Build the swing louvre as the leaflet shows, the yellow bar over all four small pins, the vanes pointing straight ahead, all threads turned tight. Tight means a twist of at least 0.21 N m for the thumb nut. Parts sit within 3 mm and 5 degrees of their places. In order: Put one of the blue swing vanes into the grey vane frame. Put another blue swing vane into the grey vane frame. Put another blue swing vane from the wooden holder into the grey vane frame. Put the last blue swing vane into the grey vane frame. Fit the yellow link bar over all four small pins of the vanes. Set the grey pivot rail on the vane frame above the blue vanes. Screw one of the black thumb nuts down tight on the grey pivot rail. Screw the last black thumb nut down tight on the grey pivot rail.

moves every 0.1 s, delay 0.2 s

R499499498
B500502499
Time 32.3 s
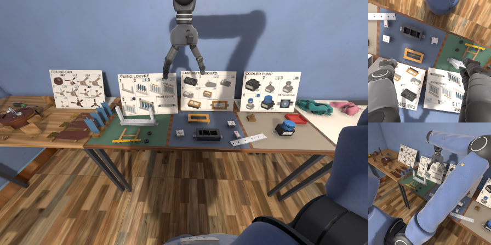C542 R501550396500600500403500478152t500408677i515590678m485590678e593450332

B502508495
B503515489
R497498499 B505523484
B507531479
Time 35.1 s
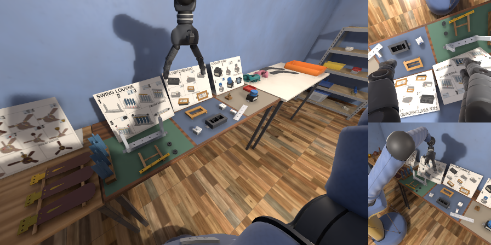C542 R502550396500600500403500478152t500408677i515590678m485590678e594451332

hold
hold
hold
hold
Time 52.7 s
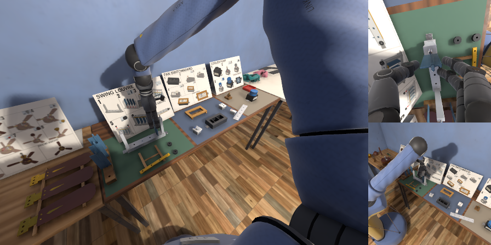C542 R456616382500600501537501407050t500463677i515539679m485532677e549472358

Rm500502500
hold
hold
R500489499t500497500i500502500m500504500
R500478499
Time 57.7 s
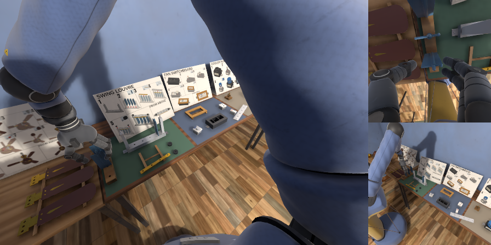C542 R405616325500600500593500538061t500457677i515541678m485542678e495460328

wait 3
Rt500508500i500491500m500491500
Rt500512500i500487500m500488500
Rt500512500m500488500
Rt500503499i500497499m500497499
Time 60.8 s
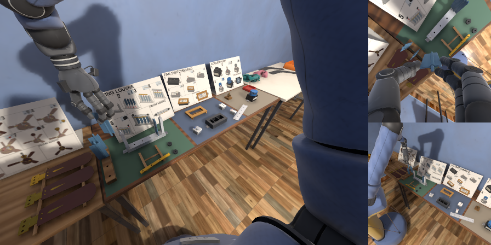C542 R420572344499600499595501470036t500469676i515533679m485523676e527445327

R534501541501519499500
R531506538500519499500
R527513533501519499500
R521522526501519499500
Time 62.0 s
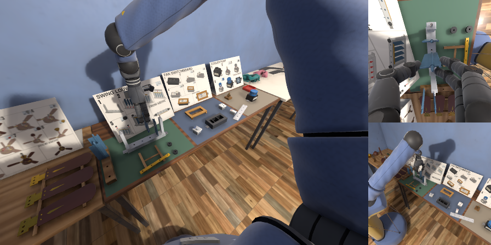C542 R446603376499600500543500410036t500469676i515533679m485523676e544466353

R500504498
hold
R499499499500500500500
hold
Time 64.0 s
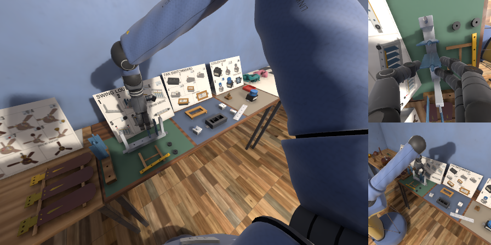C542 R446613376499600501536501407036t500469676i515533679m485523676e543472358

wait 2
R500501498501500500500
R500504497501499500500
R500507497501499500500
R499507499
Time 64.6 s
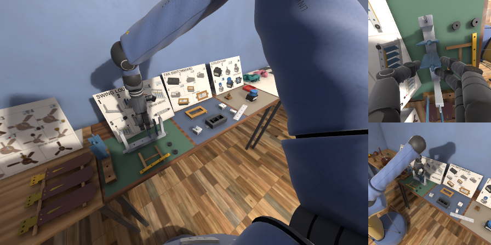C542 R446613376499600501536502407036t500469676i515533679m485523676e543472358

R499504499
R499501499
hold
hold
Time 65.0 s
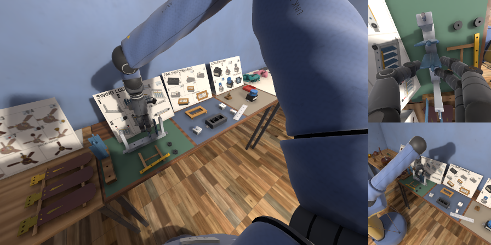C542 R447616376499600502537502407036t500469676i515533679m485523676e542474359

Rt500503499i500494499
Rt500501500i500499500
Rt500499500i500502500m500502500
Rt500497500i500503500m500503500
Rt500496500i500504500m500505500
Rt500492500i500506500m500511501
Rt500494500i500503499m500511501
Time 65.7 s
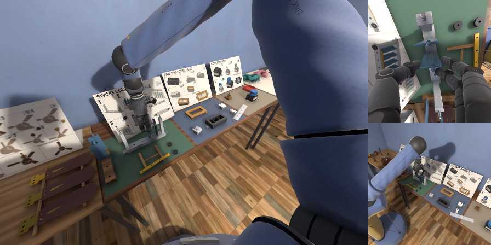C542 R446617376499600502537502407040t500467676i515535679m485524676e542474359

Rm500509501
Rm500506501
hold
hold
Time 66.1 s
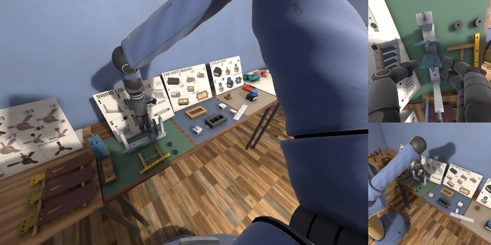C542 R447617376499600502537502407054t500460676i515539678m485535677e542474359

hold
R499489499t500497500i500503500m500504500
R499478499
R500469499i500502500m500503500e507484489
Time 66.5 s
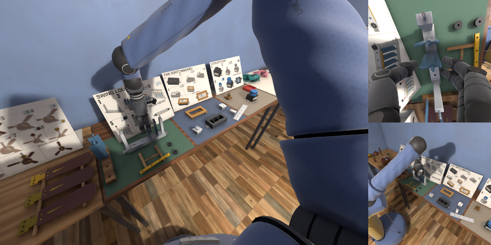C542 R447616376499600502537502407056t500460676i515539678m485538678e542474359

R500466499500499500500e507482487
R498465498500492500500e505481485
R496466497500486500500e502481484
R492468494500482500500
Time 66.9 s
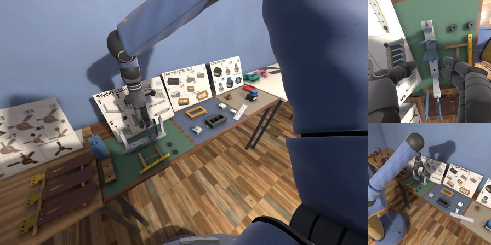C542 R447604376498600502538503408061t500457676i515541678m485541678e545467354

R490471492500481499500
R486476489500480499500
R483481487499480499500
R479486484499481500500
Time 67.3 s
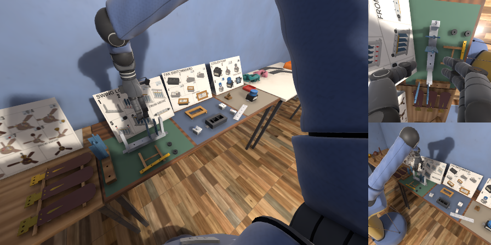C542 R443591373498600502561503421061t500457676i515541678m485541678e545459347

R476490481500481500500e479492488
R473496478500481500500e474494488
R470499476500481499500
R468502475500481500500
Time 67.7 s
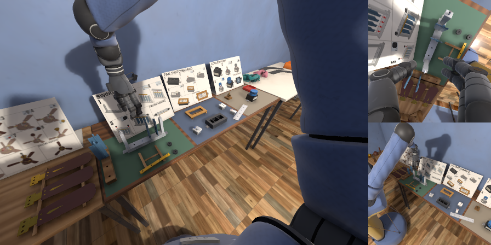C542 R434586367498600501581502442061t500457676i515541678m485541678e538454341

R467503474500481500500
R467503474500481500500
R467503474500481500500
R467503474500481500500e469501488
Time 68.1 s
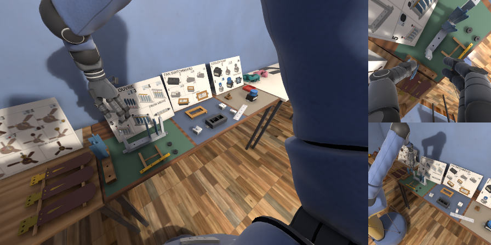C542 R421587356499600500594501467061t500457676i515541678m485541678e525453336

R467503474500480500500e469501486
R468504475500480500500e470502486
R470506477500481501500e471504488
R476512481500481501500e474505491
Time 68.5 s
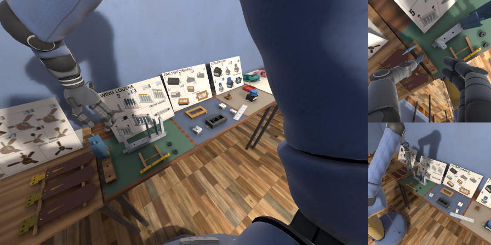C542 R408589346500600500600500495061t500457676i515541678m485541678e512452330

R481517484500481500500
R487521489500483500500
R492522492500485501500
R497518496500489501500
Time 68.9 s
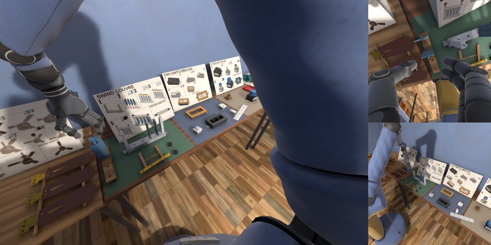C542 R398595339500600500597499523061t500457676i515541678m485541678e500454325

R499511498500493500500
R500505499
hold
R501499499
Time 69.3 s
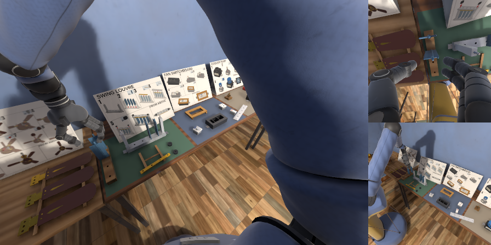C542 R396602337500600500593499537061t500457676i515541678m485541678e495457324

hold
hold
hold
hold
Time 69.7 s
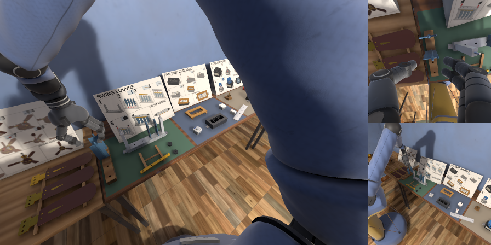C542 R397602337500600500593500537061t500457676i515541678m485541678e495457324

hold
hold
hold
hold
hold
hold
R501499499
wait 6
R500508499e500511512
R500517499e499520522
R499526500
R499527499500500501500
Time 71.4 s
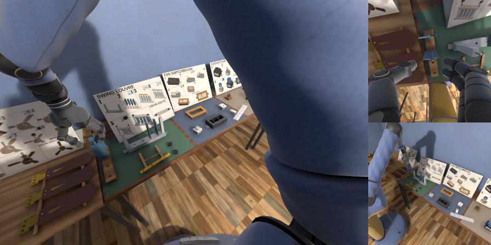C542 R397604338500600500593500537061t500457676i515541678m485541678e495458327

R500522498e495517514
R500513498e498515513
R501506499
R500501499500499500500
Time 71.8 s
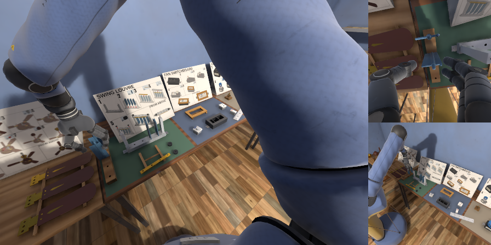C542 R397615337500600500593500537061t500457676i515541678m485541678e493467333

R500499499
R500499498500500500500
R500499499t500504500i500496500m500496500
Rt500512500i500488500m500488500
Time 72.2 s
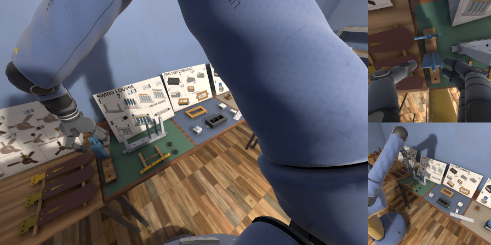C542 R397616337500600500593500537061t500457676i515541678m485541678e492468335

Rm500488500
Rt500501500i500499500m500499500
Rt500505499i500496499m500497499
Rt500513496i500490497m500492497
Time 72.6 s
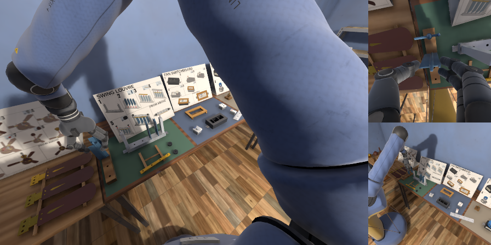C542 R397616337500600500593500537043t500467677i515533678m485531678e492468335

Rt500522494i500483496m500484496
Ri500483496
Ri500480495m500491498
Rt500513496i500480496m500497500
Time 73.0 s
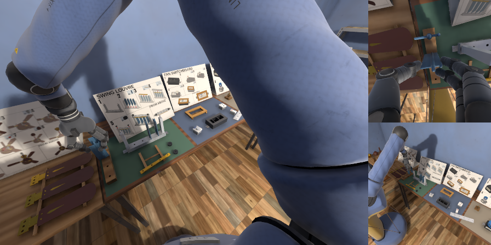C542 R397616337500600500593500537034t500472675i515535678m485522675e492468335

Rt500510497i500482496m500501501
Rt500507498i500484497m500503502
Rt500505499i500485497m500504502
R500498499t500504499i500487497m500505501
R500492499t500504499
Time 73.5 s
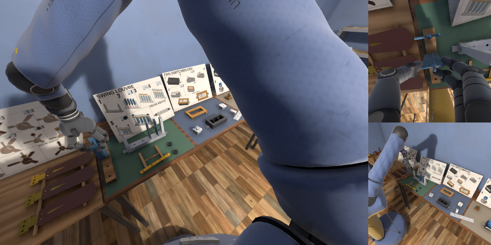C542 R397616337500600500593500537032t500472676i515536679m485519675e492468335

R500484499t500504499i500489498m500504501
R500475499500503500500i500488498
R500468499500507500500t500506498i500487497m500501500
R501458500500512500500t500507498
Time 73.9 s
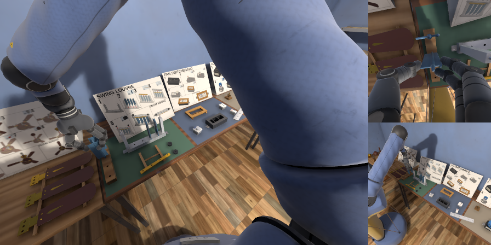C542 R397612337499600500593501537036t500470676i515534679m485524677e493467334

R500450500500516500500i500488497
R501445500500518499500m500499500
R502447500499519499500t500508498e515482489
R506453504499519500500
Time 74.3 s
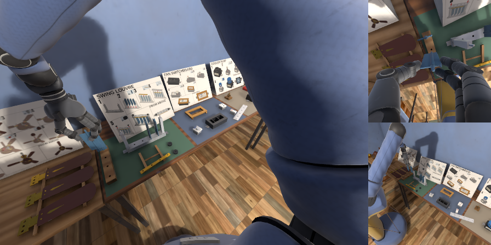C542 R397593338499600500598501518036t500469676i515533679m485524676e500460332

R512459509500519500500
R519468515500519499500
R524476519500519499500
R531484524500519499500
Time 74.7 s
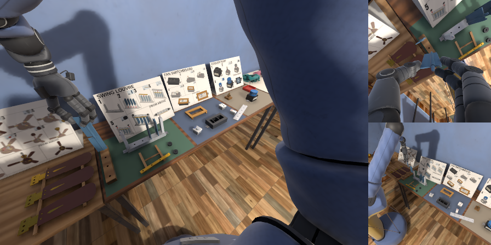C542 R400574341499600500600501490036t500470676i515533679m485523676e509453329

R536490528500519500500
R540495531500519500500
R542499532500519499500e534503515
R539504530500518499500e530505515
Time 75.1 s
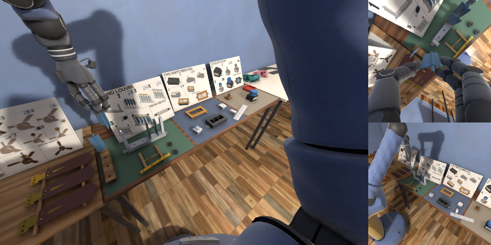C542 R414568352498600500593502463036t500470676i515533679m485523676e522451333

R534509528500519499500e527508517
R528517522500519499500t500507498m500501500e522513519
R523524517500519499500e516517520
R516533512501519500500e510522523
